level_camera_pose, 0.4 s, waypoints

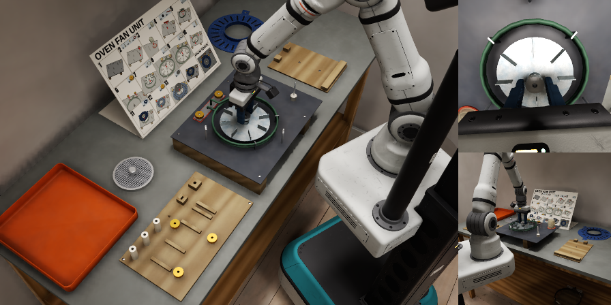R 48 1061 969, 0 100 0, -53 1 -85, 37. Base. Camera 1170, 0 79 61, 100 0 0
R512765492500600500447501415037 B500500500

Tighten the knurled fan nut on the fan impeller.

R512765492500600500404500471000
